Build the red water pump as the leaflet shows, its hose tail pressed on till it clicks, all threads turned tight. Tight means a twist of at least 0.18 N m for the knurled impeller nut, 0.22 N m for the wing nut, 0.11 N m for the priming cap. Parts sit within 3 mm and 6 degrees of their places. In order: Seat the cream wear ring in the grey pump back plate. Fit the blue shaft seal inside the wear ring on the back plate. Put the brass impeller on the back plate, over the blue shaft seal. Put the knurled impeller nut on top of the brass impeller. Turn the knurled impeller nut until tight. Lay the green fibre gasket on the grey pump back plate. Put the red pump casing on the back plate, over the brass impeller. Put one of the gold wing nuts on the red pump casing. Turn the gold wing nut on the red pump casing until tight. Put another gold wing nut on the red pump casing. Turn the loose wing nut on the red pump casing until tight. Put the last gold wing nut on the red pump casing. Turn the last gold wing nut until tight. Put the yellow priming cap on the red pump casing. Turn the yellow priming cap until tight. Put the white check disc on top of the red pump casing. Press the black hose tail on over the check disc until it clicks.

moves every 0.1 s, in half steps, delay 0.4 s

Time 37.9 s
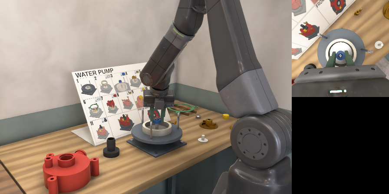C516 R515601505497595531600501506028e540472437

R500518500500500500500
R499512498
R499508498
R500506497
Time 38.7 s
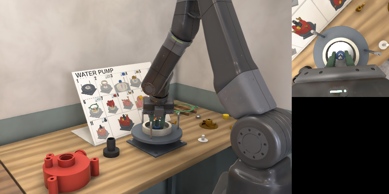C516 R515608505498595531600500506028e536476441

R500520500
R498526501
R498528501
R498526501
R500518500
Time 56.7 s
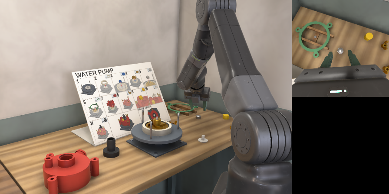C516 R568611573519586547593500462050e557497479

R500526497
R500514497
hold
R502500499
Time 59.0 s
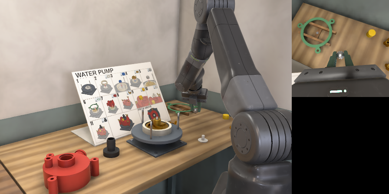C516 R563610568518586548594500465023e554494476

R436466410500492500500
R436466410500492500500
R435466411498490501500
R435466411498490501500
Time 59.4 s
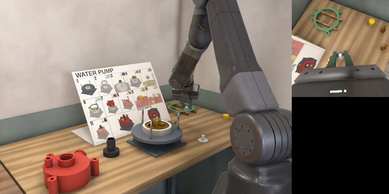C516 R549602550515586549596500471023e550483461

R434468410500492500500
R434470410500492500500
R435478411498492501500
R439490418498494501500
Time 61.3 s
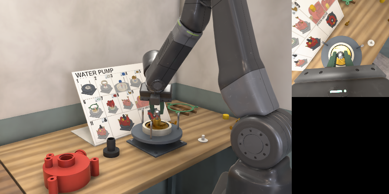C516 R515592505508586550599500485023e542469430

R500510497
R500516497
R500516497
R500512497
R500508500501502502500
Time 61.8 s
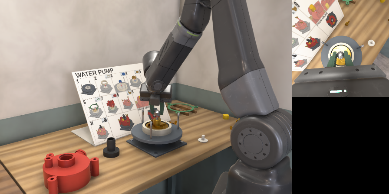C516 R515593505508586550599500485023e542469431

R503504500501522502500
R503500500500544500500
R503500498500564500500
R503500498500576500500
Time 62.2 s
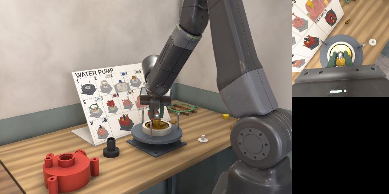C516 R515596505508586550599500484023e540471433

R503500498500580500500
R503500498500580500500
R503500498502580499500
R503500498502582499500
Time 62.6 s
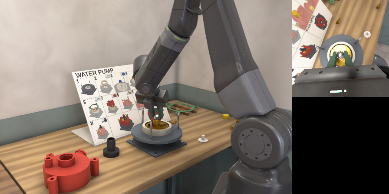C516 R516596505525586544587500451023e535473434

R503500498503582500500
R502500496503582500500
R502500496502582499500
R502500496502580499500
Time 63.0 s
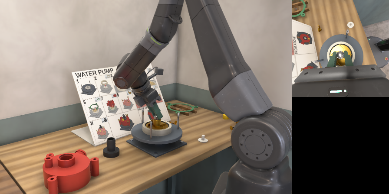C516 R516596504546586522544500410023e527478439

R500500497502580499500
R500500497502578499500
R500500497502562499500
R500500497500542500500
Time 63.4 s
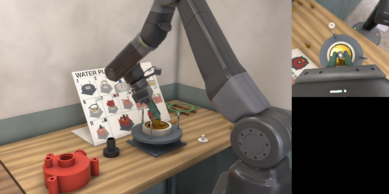C516 R516596504551586492486500401023e523485448

R502500499500522500500
hold
hold
R502500499500500500514
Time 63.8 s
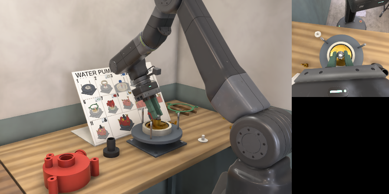C516 R516596503541586469440500420023e525489455

hold
hold
hold
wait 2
R499498498502496503500
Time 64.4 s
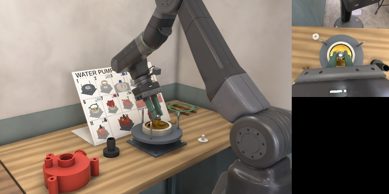C516 R516596503539586466435500424023e526489457

R499496498502474520500
R499494498502450540500
R500494497502430548500
R500496500505418548500
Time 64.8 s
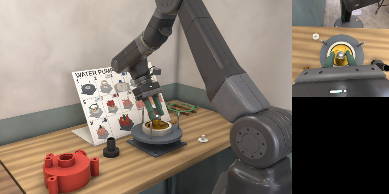C516 R516596503539586467435500424037e526490457

R498502501508412546500
R497504500510408542500
R497506500513406532500
R499504498513404525500
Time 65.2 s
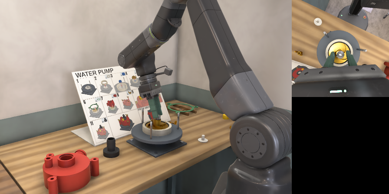C516 R516596503524595481472488405037e531483451

R500502500508402514500
R502500499503400505500
R500500497500400500500
R500498497500400500500
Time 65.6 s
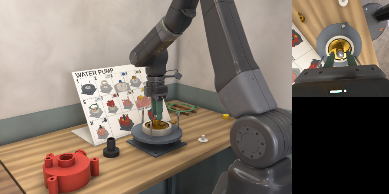C516 R515597504504600497541496409037e539476444

R499498498500398500500
R502498499500400500500
R502498499500408500500
R500498497500420500500
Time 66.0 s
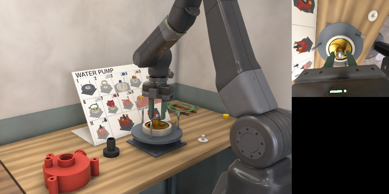C516 R515597504500600500592500461037e540474442

R500498497500452500500
hold
R502498499500498500500
hold
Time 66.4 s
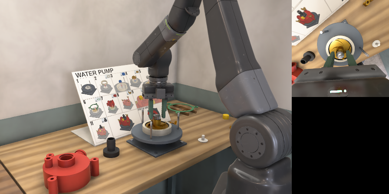C516 R515597504500600500596500529037e540474442

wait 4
R501500494
hold
R500498497
hold
hold
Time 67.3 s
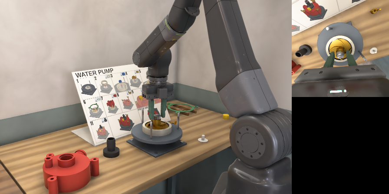C516 R515597504500600500590500543037e540474442

R502498499501500502463
hold
R500498497500500500500
hold
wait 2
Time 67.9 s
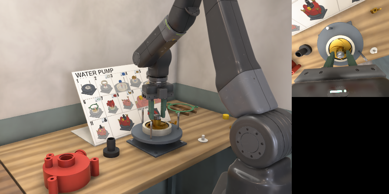C516 R515597504500600500590500543037e541474442

R502498499500524500500
R502500499500570500500
R502500499500602500500
R502500499500612500500
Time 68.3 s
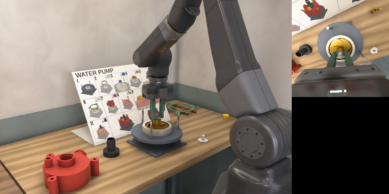C516 R515597504500600500590500543024e541474442

R502498499500614500500
R502500499500614500500
R502500499500614500500
R502500499500614500500
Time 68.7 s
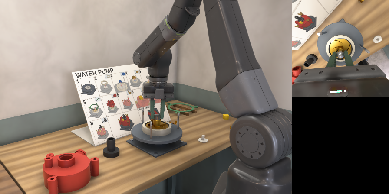C516 R515597504500600500600500500024e541474442

R502500499500614500500
R503500498500614500500
R503498498500614500500
R503500498500614500500
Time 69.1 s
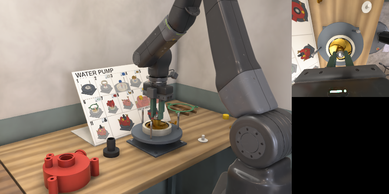C516 R515597504500600500567500426024e541474442

R503500498500614500500
R503500498500614500500
R503500498500614500500
R502500496500616500500
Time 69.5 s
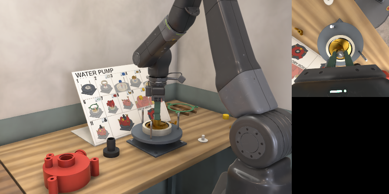C516 R515597504500600500489500401024e541474442

R502500496500616500500
R502500496500614500500
R502500496500614500500
R502500496500614500500
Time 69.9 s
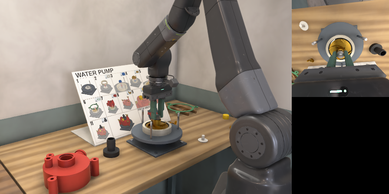C516 R515597504500600500419500442024e540474442

R502500496500614500500
R500500497500614500500
R500500497500614500500
R500500497501614502500
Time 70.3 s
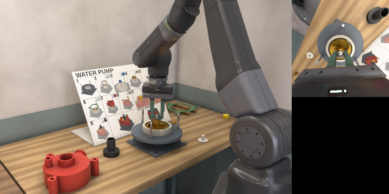C516 R515597504500600500403500523024e540474442

R500500497500614500500
R500500497500614500500
R500500497500614500500
R500500497500614500500
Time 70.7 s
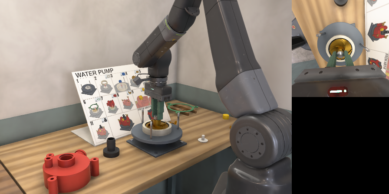C516 R515597504500600500452500588024e540474442

R500498497500588500500
R502498499500544500500
hold
hold
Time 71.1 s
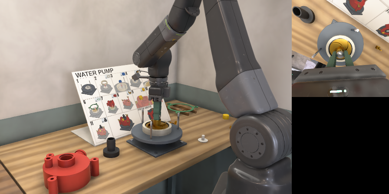C516 R515597504500600500533500594024e540474442

hold
hold
R500498497500500500512
hold
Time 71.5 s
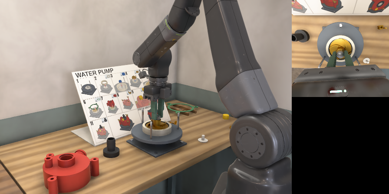C516 R515597504500600500568500573024e540474442

hold
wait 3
R502500499500476500500
R502500499500430500500
R502498499501398502500
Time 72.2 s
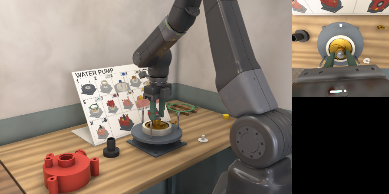C516 R515597504500600500568500573036e540474442

R500498497501388502500
R500498497500386500500
R500498497500386500500
R500498497500386500500
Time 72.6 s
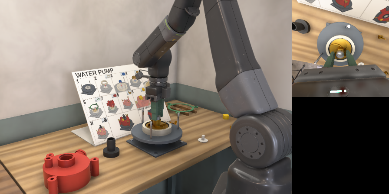C516 R515598504500600500540500592036e540474442

R502498499500386500500
R502500499500386500500
R500500497500386500500
R500498497501386502500
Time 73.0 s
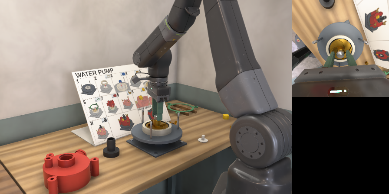C516 R515597504500600500459500591036e540474442

R500498497501386502500
R502498499500386500500
R500498500500386500500
R499498498500386500500
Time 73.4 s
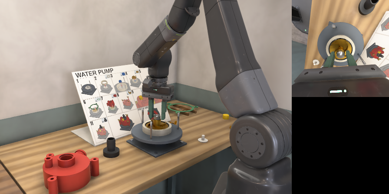C516 R515598504500600500404500530036e540474442

R500500497500386500500
R500500497502386499500
R502498499500386500500
R500498497500386500500
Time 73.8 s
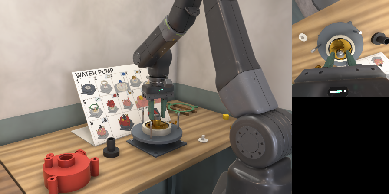C516 R515597504500600500414500448036e541474442

R502498499501386502500
R502498496501386502500
R500498497500386500500
R500498497500386500500
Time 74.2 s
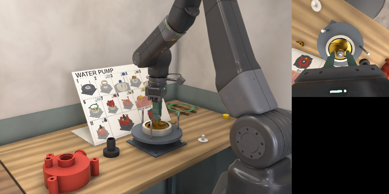C516 R515597504500600499482500402036e540474442

R502498499500386500500
R502498499501386502500
R500500497501386502500
R500500497502386499500
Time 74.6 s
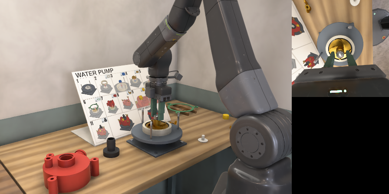C516 R515597504500600500561500421036e540474442

R502498499502386499500
R502498499500412500500
R502498499500456500500
hold
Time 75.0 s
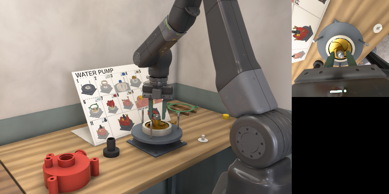C516 R515598504500600500600500493036e541474442

hold
R500498497501500502463
hold
hold
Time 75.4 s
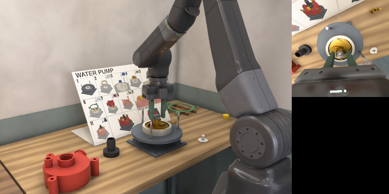C516 R515597504501600500590500543036e540474442

hold
hold
hold
R502498499500508500500
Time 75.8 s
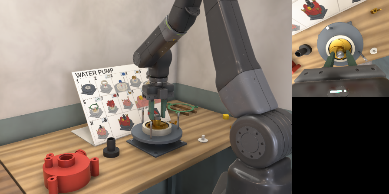C516 R515597504500600500590500543028e541474442

R502498499500548500500
R502498499500590500500
R502498499500610500500
R502498499500614500500
R502498499498614501500
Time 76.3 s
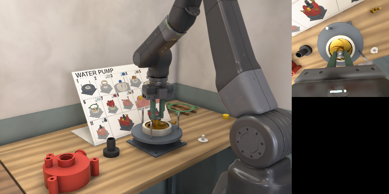C516 R515597504500600500593500537023e541474442

R502498499498614501500
R502498499500614500500
R502498499500614500500
R502498499500614500500
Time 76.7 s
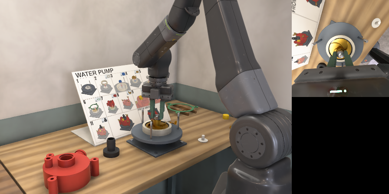C516 R515597504500600500591500460023e540474442

R503498498500614500500
R503498498500614500500
R503498498500614500500
R503498498500614500500
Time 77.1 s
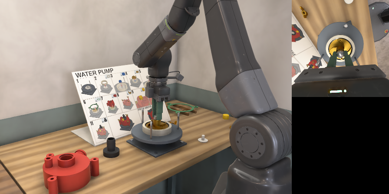C516 R515597504500600500531500405023e540474442

R503498498500614500500
R503498498500614500500
R502498496500614500500
R502498496500614500500
